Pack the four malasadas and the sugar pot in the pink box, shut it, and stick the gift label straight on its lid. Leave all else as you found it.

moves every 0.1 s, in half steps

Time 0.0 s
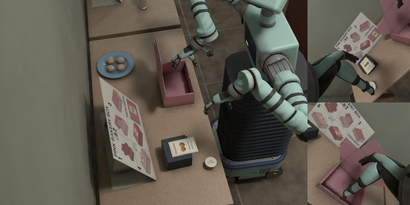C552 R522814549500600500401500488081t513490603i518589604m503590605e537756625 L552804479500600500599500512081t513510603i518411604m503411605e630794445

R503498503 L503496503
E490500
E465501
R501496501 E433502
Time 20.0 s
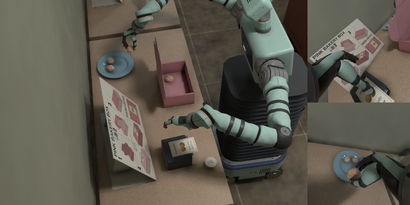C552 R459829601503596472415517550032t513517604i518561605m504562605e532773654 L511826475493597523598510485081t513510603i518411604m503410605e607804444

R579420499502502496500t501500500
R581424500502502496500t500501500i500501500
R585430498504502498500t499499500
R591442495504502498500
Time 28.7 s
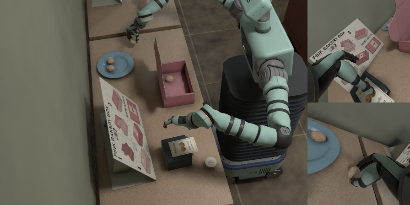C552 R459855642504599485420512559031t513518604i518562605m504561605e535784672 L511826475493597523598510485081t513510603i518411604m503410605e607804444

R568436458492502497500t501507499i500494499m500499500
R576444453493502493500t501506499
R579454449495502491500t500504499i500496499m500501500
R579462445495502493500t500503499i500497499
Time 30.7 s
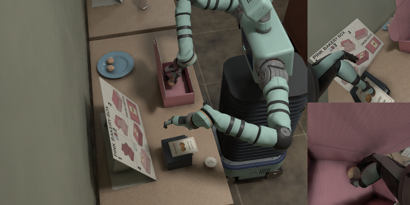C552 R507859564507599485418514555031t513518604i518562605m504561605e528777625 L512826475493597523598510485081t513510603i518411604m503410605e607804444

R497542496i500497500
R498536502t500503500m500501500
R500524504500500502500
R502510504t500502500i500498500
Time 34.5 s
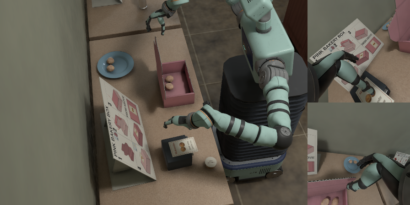C552 R488787580491596473413506549056t512505605i518574606m504574605e547748647 L512826475493597523598510485081t513510603i518411604m503410605e607805444

R407534521497496506500
R413548522499496506500
R419560522500494504500
R425570521500494504500
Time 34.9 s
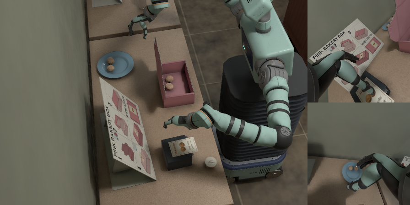C552 R468797584490596472411504545056t512505605i518574606m504574605e538758646 L512826475493597523598510485081t513510603i518411604m503410605e607804444

R431576520500494504500
R435578522498494504500
R437582523500494504500
R439584523500494504500
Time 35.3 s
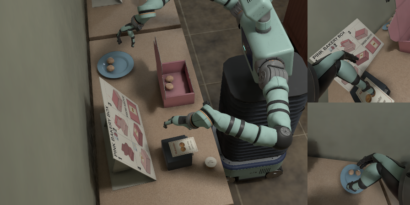C552 R452814588490595472409503541056t512505605i518574606m504574605e531770646 L511826475493597523598510485081t513510603i518411604m503410605e607804444

R443584523500492504500
R445584524499492506500
R447586526499492506500
R450588528499492506500
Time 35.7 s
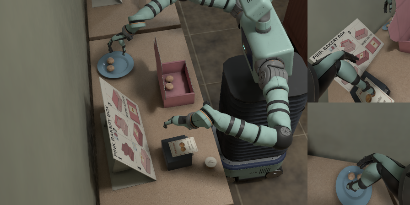C552 R439833594490595471407501536056t512505605i518574606m504574605e526784644 L511826475493597523598510485081t513510603i518411604m503410605e607804444

R452588531497492508500
R460580527497492508500
R471568523499494508500
R484546516499496506500
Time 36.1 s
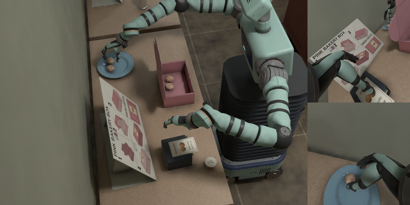C552 R429850600487594470405497530056t512505605i518574606m504574605e523799641 L511826475493597523598510485081t513510603i518411604m503410605e607804444

R497520508
hold
hold
hold
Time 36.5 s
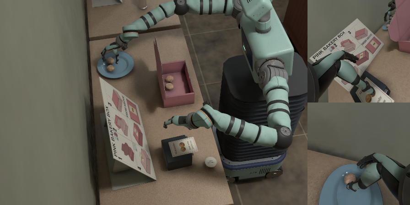C552 R428853600486594470405496529056t512505605i518574606m504574605e523801641 L512826475493597523598510485081t513510603i518411604m503410605e607804444

R504498502
R504502502
R502524502500498500500
R500546502500496500500
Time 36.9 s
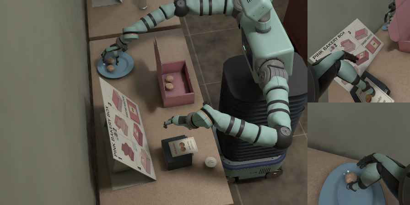C552 R428857600487594469404496528056t512505605i518574606m504574605e523803640 L512826475493597523598510485081t513510603i518411604m503410605e607804444

R500552504500496500500
R502544504500498500500
R503524504
R506504503
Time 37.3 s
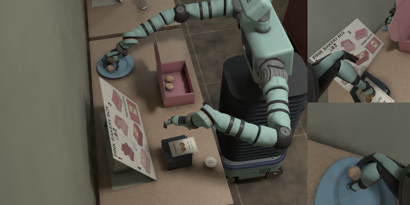C552 R427866601488594469404496527056t512505605i518574606m504574605e523810637 L511826475493597523598510485081t513510603i518411604m503410605e607804444

hold
R506496503
hold
hold
R506496503
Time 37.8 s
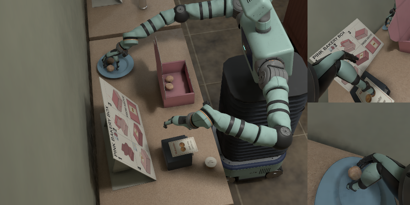C552 R427866601488594469404496527056t512505605i518574606m504574605e523810637 L511826475493597523598510485081t513510603i518411604m503410605e607804444

R508496503
hold
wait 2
Rt500504500i500496500m500494500
Rt500510500i500490500m500489500
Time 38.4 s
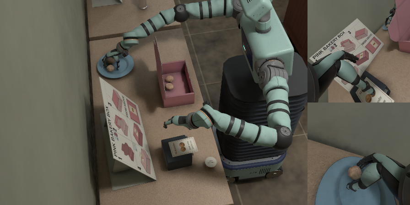C552 R428866601488594469404496527055t512505605i518573606m504573605e523810638 L511826475493597523598510485081t513510603i518411604m503410605e607804444

Rt500510500i500490500m500489500
Rt500509500i500496500m500495500
Rt500503500i500496500m500497500
Rt500500499i500497499m500499499
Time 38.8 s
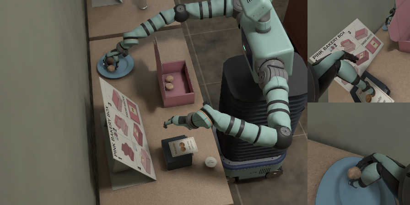C552 R428866601488594469404496527037t512514605i518565606m504563605e523810638 L512826475493597523598510485081t513510603i518411604m503410605e607804444

Rt501504499i499494499m500498499
Rt501509498i499493498m500497499
Rt501510499
Rt501511499i500492499m500496500
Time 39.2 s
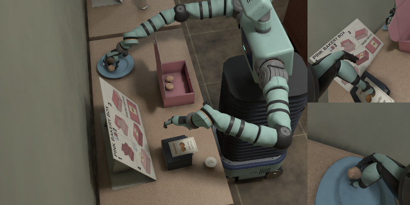C552 R428866601488594469404496527035t513515604i517562605m504561605e523810638 L511826475493597523598510485081t513510603i518411604m503410605e607804444

R506478503500502500500
R508448503500504500500i500492499m500496499
R518424500500504498500t500510498i500492499m500496499
R536410500499506494500t500508498i500493499m500497499
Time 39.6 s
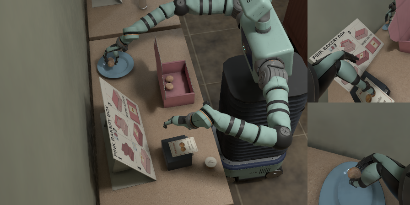C552 R430854601488595470405497530032t512516604i518561605m503559605e523802641 L511826475493597523598510485081t513510603i518411604m503410605e607804444

R552408502499506492500t500506499i500495499m500499500
R562412501501504490500t500503499i500497499
R570418502501504488500t500502500
R574422503501506490500i499498500
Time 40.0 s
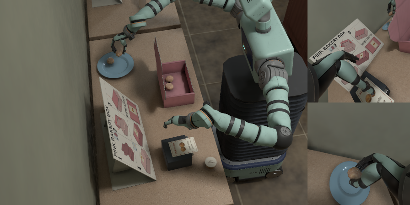C552 R444835601492595471406503534032t512515604i518561605m503559605e527785652 L512826475493597523598510485081t513510603i518411604m503410605e607804444

R578426501501506490500t501504500i499497500
R582428502501506490500t501506500
R584432502501506492500i500495500m500498500
R586434502501504492500t500504500i500496500
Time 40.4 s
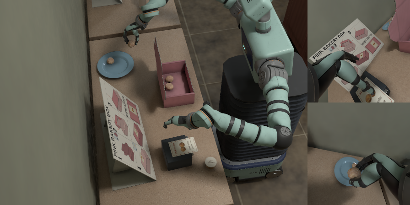C552 R461821601495596472408507539032t512516605i518561606m503559605e534771660 L512826475493597523598510485081t513510603i518411604m503410605e607804444

R587438500501506492500t500503500
R589442499503508494500t500502500i500498500m500499500
R593450497503506494500
R599460494503506494500t500502499i500498499
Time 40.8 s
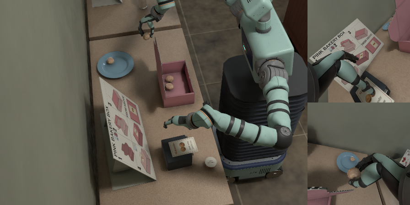C552 R481809600496596473411509544032t512515605i518561606m503559605e543761665 L512826475493597523598510485081t513510603i518411604m503410605e607804444

R598482486503508492500i500498499
R595508477503508492500
R584534468505508493500t501502500
R571556460505508491500m500501500
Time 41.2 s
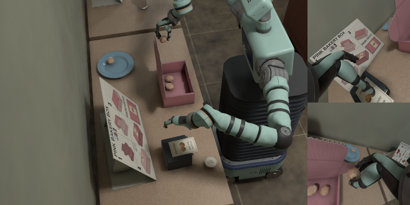C552 R501814594499597476414511550033t512514604i518561605m503559605e546756664 L512826475493597523598510485081t513510603i518411604m503410605e607805444

R558572457505508491500i500499500
R545580457505506493500t500502500
R537584458505506495500
R533586462502506496500
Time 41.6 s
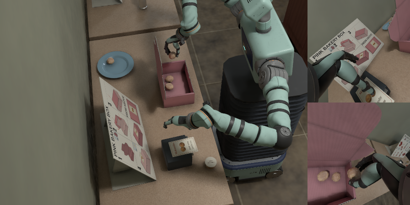C552 R510832584502598480418513555034t512514605i518561606m503560605e538760651 L511826475493597523598510485081t513510603i518411604m503410605e607804444

R529588463500506496500m500499500
R529588463500506496500
R526584467502504498500
R521574472500504498500
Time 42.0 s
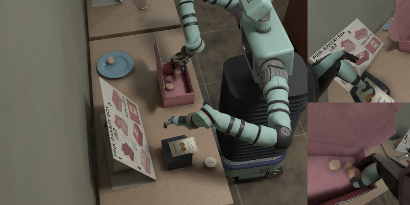C552 R516852576503598481420514559034t512514605i518561606m503559605e531770637 L512826475493597523598510485081t513510603i518411604m503410605e607804444

R516562482
R511550491
R508542497500500500500
R506536501
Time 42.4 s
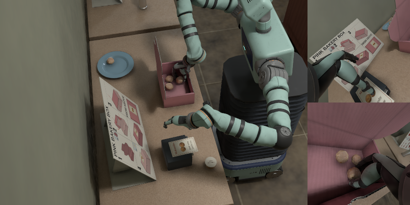C552 R518864573504598481421514560034t512514605i518561606m503559605e527778630 L512826475493597523598510485081t513510603i518411604m503410605e607804444

R504524502
R502510502
hold
hold
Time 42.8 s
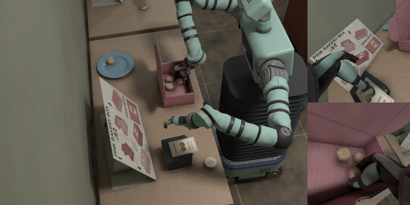C552 R518866573504598481421514559034t512513605i518561606m503559605e527780629 L512826475493597523598510485081t513510603i518411604m503410605e607804444

hold
Rt500501500i500499500
Rt500499500i500501500m500501500
Rt500499500i500502500m500502500
Rt500498500i500503500m500503500
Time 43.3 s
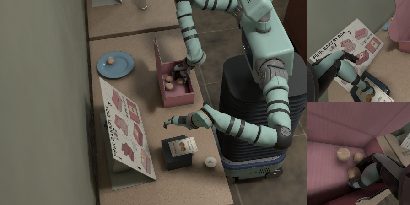C552 R518866573504598481421514559036t512512605i518562606m503560605e527780629 L512826475493597523598510485081t513510603i518411604m503410605e607804444

Rt500497500i500503500m500503500
Rt500494500i500507500m500507500
Rt500492500i500510500m500512500
Rt501495500
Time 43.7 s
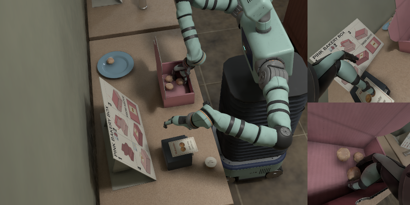C552 R518866573504598481421515559049t512507605i518569606m503568605e527780629 L512826475493597523598510485081t513510603i518411604m503410605e607804444

Rt501498500
hold
hold
R502492502
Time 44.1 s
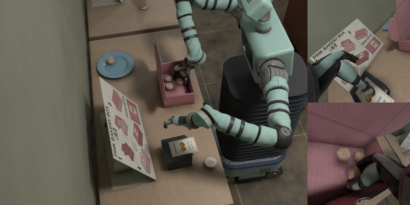C552 R518866573504598481421514559056t513505605i518574606m503573605e527780629 L512826475493597523598510485081t513510603i518411604m503410605e607804444

R502464502
R502434504500500502500
R497414512500498504500
R487402521502498504500
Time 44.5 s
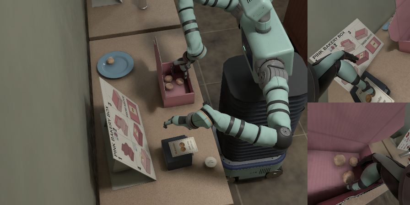C552 R517854574502598481420513559057t513505605i518574606m503574605e530772633 L512826475493597523598510485081t513510603i518411604m503410605e607804444

R483400528503498504500
R480402534503498506500
R475404537503498508500
R473406539503498508500e532462550
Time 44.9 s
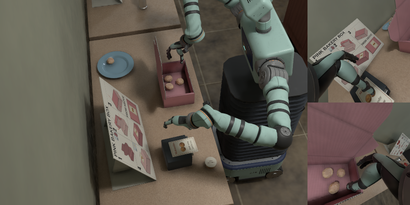C552 R512832581498598483419508558057t513505605i518574606m503574605e537758644 L512826475493597523598510485081t513510603i518411604m503410605e607804444

R471408541501496508500
R464412544501496508500
R448426546503496508500
R434442546503496506500
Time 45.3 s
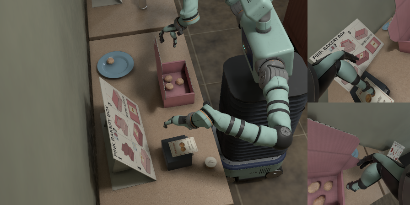C552 R503814590492598484417503555057t513505605i518574606m503574605e545753655 L512826475493597523598510485081t513510603i518411604m503410605e607804444

R418464545503496506500
R408486541503494506500
R405506535503494506500
R404518529503494506500
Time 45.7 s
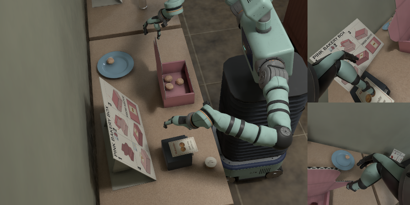C552 R483810599490598486414499552057t513505605i518574606m503574605e543756659 L511826475493597523598510485081t513510603i518411604m503410605e607805444

R407530523503494506500
R411540520505492507500
R415550518505492507500
R417558518505492507500
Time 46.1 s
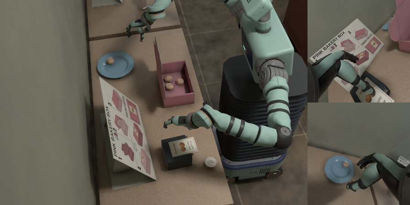C552 R462819604488599489412494547057t513505605i518574606m503574605e536765655 L512826475493597523598510485081t513510603i518411604m503410605e607804444

R421564519505490507500
R425568517505488507500
R429570518507488509500
R431574518507488509500
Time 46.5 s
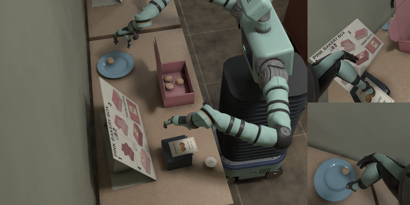C552 R444833608485599493409489539057t513505605i518574606m503574605e529778651 L511826475493597523598510485081t513510603i518411604m503410605e607804444

R433576518507488509500
R437574519507488509500
R449566518507488509500
R464552516505492509500
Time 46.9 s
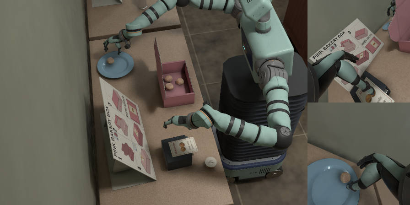C552 R430849612481598498406482529057t513505605i518574606m503574605e524793644 L511826475493597523598510485081t513510603i518411604m503410605e607804444

R483528508503496506500
R498510502500498504500
hold
hold
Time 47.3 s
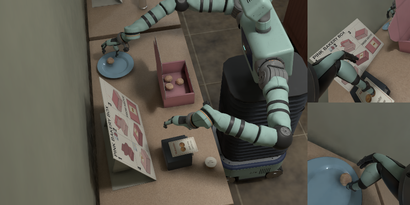C552 R427853613478598498406479527057t513505605i518574606m503574605e523797643 L512826475493597523598510485081t513510603i518411604m503410605e607804444

hold
hold
hold
R502498500
hold
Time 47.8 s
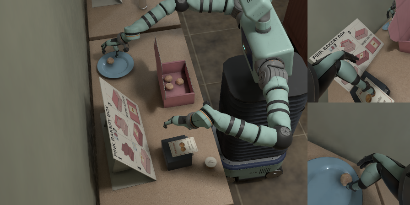C552 R427853613478598498406479527057t513505605i518574606m503574605e523798642 L511826475493597523598510485081t513510603i518411604m503410605e607804444

hold
hold
R504524500504496498500
R504548500506492497500
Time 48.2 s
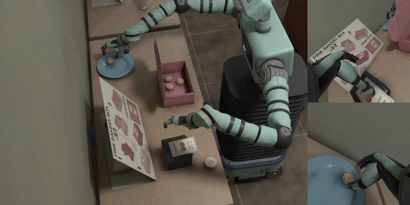C552 R427857613479598500405480525057t513505605i518574606m503574605e523799641 L512826475493597523598510485081t513510603i518411604m503410605e607804444

R502552502504494498500
R502544502
R503524504
hold
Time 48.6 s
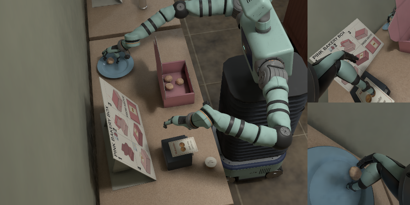C552 R427866613480598501405480523057t513505605i518574606m503574605e523806639 L511826475493597523598510485081t513510603i518411604m503410605e607804444

hold
hold
hold
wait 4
Rt500505500i500496500m500494500
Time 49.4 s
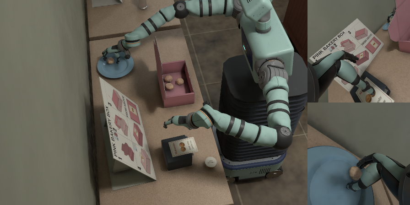C552 R427865613479598501405480523056t513505605i518574606m503574605e523806639 L512826475493597523598510485081t513510603i518411604m503410605e607804444

Rt500510500i500490500m500489500
R504496502t500511500i500489500m500489500
Rt500505500i500496500m500495500
Rt500503500i500496500m500497500
Rt500500499m500499500
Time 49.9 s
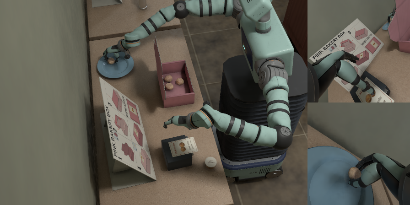C552 R427865613479598501405480523036t513514605i518563606m503563605e523806639 L512826475493597523598510485081t513510603i518411604m503410605e607804444

Rt500505499i500494499m500497499
Rt500509499i499493499m500497499
Rt501510498m500497499
Rt501511498i500493498m500496499
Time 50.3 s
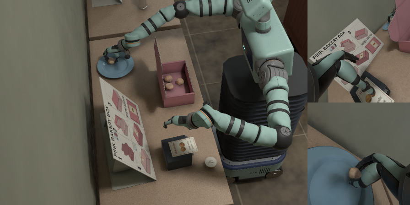C552 R427865613479598501405480523032t513516604i517561605m503561605e523806639 L512826475493597523598510485081t513510603i518411604m503410605e607804444

R506478503m500495499
R506446503498504502500t500508499i500493499
R512420497496506500500t500507499i500494499m500497499
R525406489496506498500t500506500i500496500m500498500
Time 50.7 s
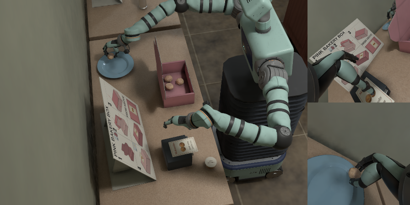C552 R428853612479598500406480526031t512516604i518560605m503560605e523798642 L511826475493597523598510485081t513510603i518411604m503410605e607804444

R539402478497504496500t501504500i500497500m500499500
R548402471497504494500t501503500i499498500
R552406470497504494500t501502500i499499500
R556410470497504494500t500501500m501500500
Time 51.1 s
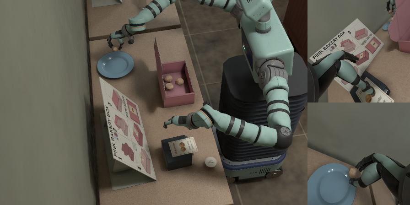C552 R438832606482598498406484529031t513516605i517560606m503560605e527782645 L512826475493597523598510485081t513510603i518411604m503410605e607804444

R562412469497504494500
R564412469t500501499
R566414470499502494500
R570418470497504494500i500499500
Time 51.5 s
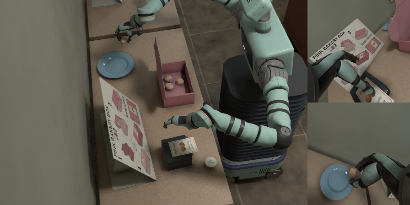C552 R452814598485599497406487532032t513515604i517560606m504560605e532768647 L512826475493597523598510485081t513510603i518411604m503410605e607804444

R572420470t500501500m499500500
R572420470497502496500
R576422471497504496500
R580426471t500501500
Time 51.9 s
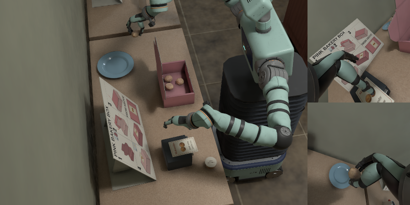C552 R468797591487599495407489534033t513515604i517560606m503560605e540756647 L512826475493597523598510485081t513510603i518411604m503410605e607804444

R582432470498502498500
R584438470496504498500
R590450469497504496500
R597470465499504494500
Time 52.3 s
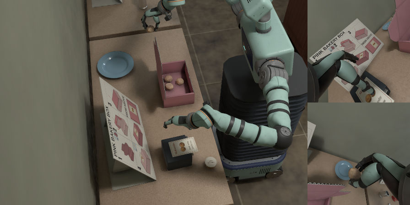C552 R487786584488599493407491536033t513515604i517561606m503560605e549746646 L512826475493597523598510485081t513510603i518411604m503410605e607804444

R597498463503504494500
R589530460505504493500
R577556459505506491500
R561576463505506491500
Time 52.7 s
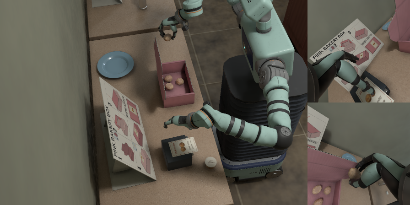C552 R506794575492600497408494540033t513515604i517561606m503560605e552742640 L512826475493597523598510485081t513510603i518411604m503410605e607804444

R544588465507504491500t500501500
R534594468507504493500
R528596471505504493500
R521598472505504493500
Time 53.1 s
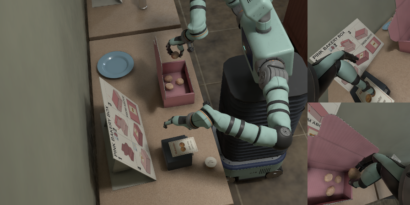C552 R512816568498600502410497543033t513514604i517561606m503560605e546748629 L512826475493597523598510485081t513510603i518411604m503410605e606804444

R517598474505504495500
R517600476502504496500
R517600476502504496500e464568449
R517600478502502496500e468572450
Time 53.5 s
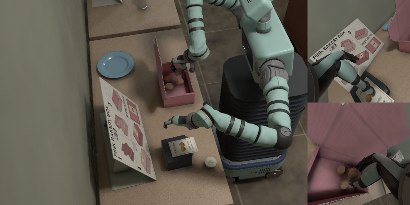C552 R516840561501600506411499545033t513514604i517561606m503560605e539760616 L512826475493597523598510485081t513510603i518411604m503410605e607804444

R514596482502502496500e479562453
R514588484e483562458
R514574488500502498500
R511558495
